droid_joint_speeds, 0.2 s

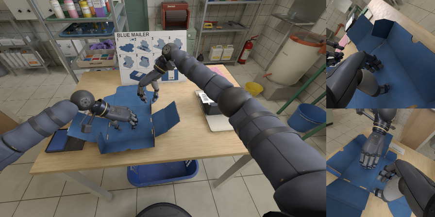R joints 75 6 -61 47 100 -90 -50, 576 20 106, -28 -2 -96, -6 100 0, 22, tips 15 28 124, 21 65 125, 4 66 126, -13 66 122, -28 68 109. L joints 52 48 -59 104 88 -64 -45, 490 137 18, 10 -1 -100, -6 100 -1, 46, tips 15 -16 124, 21 -77 126, 4 -78 125, -12 -78 122, -28 -80 109. Torso joints 674. Base. Camera 126 -7 534, 67 -5 -74, -8 -100 0

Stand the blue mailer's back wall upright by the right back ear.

[0.04, -0.04, 0.00, -0.09, -0.08, 0.07, -0.12, 0.77, 0.000, 0.000, 0.000, 0.000, 0.000, 0.000, 0.000, 0.000, 0.000, 0.000, 0.000, 0.000, 0.000, 0.000, 0.000, 0.00, 0.00, 0.00, 0.00, 0.00, 0.00, 0.00, 0.49, 0.000, 0.000, 0.000, 0.000, 0.000, 0.000, 0.000, 0.000, 0.000, 0.000, 0.000, 0.000, 0.000, 0.000, 0.000, 0.000, 0.000, 0.000, 0.00]
